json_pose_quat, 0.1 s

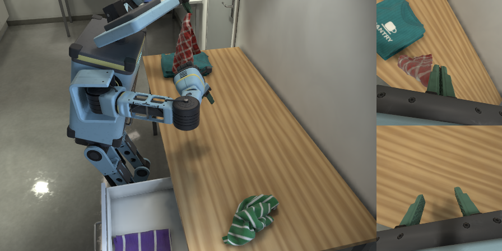R 434 23 1044, 43 26 -86, 69 -71 13, 61. L 336 546 1273, 46 13 -88, 75 -59 30, 3. Base. Camera 389 -1203 1893, -3 77 -64, 100 4 0
{"right": {"position": [0.434, 0.023, 1.044], "rotation": [0.037, -0.888, -0.379, -0.258], "gripper": 0.061}, "left": {"position": [0.336, 0.546, 1.273], "rotation": [0.050, 0.858, 0.451, 0.240], "gripper": 0.003}, "base": [0.000, 0.000, 0.000]}

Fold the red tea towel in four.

{"right": {"position": [0.434, 0.022, 1.044]}, "left": {"position": [0.359, 0.530, 1.256], "rotation": [0.075, 0.874, 0.416, 0.239], "gripper": 0.004}}
